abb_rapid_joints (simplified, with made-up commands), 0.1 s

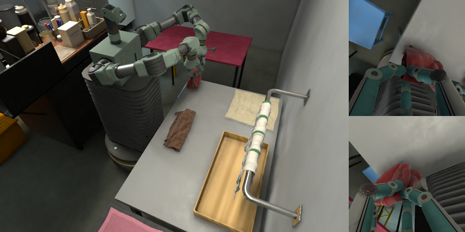R joints 112 0 -100 83 -92 89 24, 460 119 905, 0 14 -99, -87 -49 -7, 15, tips 0 -15 144, -10 -4 140, -16 10 143. L joints 112 51 -102 109 -102 102 -4, 458 234 901, 0 -14 -99, 87 -49 7, 3, tips 0 9 145, 10 -5 143, -7 -6 145. Torso joints 210. Base. Camera 860 -952 1769, -31 61 -73, 91 41 -4
T_ROB_R: MoveAbsJ [111.6,-0.4,-100.3,83.4,-92.4,89.0,24.1], v10, fine, tool0;
T_ROB_R: g_MoveTo 14.5;
T_ROB_R: Set_thumb [0.0,-15.5,144.1];
T_ROB_R: Set_index [-10.4,-4.4,140.5];
T_ROB_R: Set_middle [-16.1,10.0,143.3];
T_ROB_L: MoveAbsJ [112.3,50.9,-101.7,109.1,-102.4,101.5,-4.3], v10, fine, tool0;
T_ROB_L: g_MoveTo 3.0;
T_ROB_L: Set_thumb [0.0,8.7,145.2];
T_ROB_L: Set_index [9.6,-4.6,142.9];
T_ROB_L: Set_middle [-6.7,-6.3,144.5];
Set_torso [209.7];
Set_base [0.0,0.0,0.0];

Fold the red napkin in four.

T_ROB_R: MoveAbsJ [112.2,-0.2,-98.8,90.0,-92.9,87.6,31.1], v300, fine, tool0;
T_ROB_R: g_MoveTo 11.4;
T_ROB_R: Set_thumb [0.0,-12.0,142.8];
T_ROB_R: Set_index [-11.3,-6.8,139.2];
T_ROB_R: Set_middle [-13.1,7.9,142.0];
T_ROB_L: MoveAbsJ [113.1,54.5,-100.9,116.1,-102.4,101.9,-0.9], v300, fine, tool0;
T_ROB_L: g_MoveTo 0.0;
T_ROB_L: Set_thumb [0.0,1.8,141.7];
T_ROB_L: Set_index [3.6,-2.1,140.0];
T_ROB_L: Set_middle [1.0,0.3,139.5];
Set_base [0.1,0.0,0.0];
